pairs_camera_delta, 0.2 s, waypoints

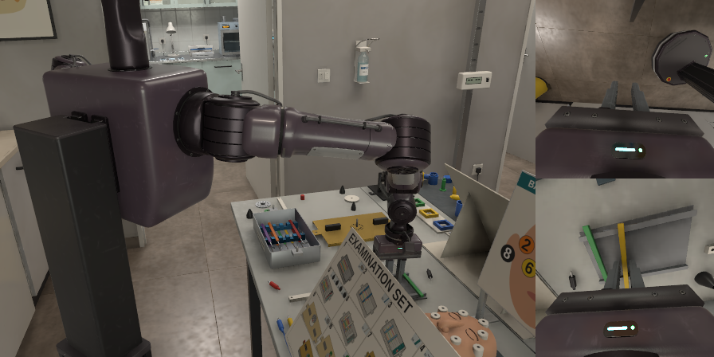R 332 263 1140, 2 92 38, -100 5 -6, 16. L -306 0 1466, 2 92 38, 19 37 -91, 24. Base. Camera 709, -3 -93 -38

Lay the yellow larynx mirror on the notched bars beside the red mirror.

R: position x=-1 y=-37 z=-15 rotation rx=-0.1 ry=+0.7 rz=-0.3 grip=-16 | L: position x=+0 y=+0 z=+0 rotation rx=-0.7 ry=+0.4 rz=+0.2 | base forward=+0 left=+0 turn_left=+0.0
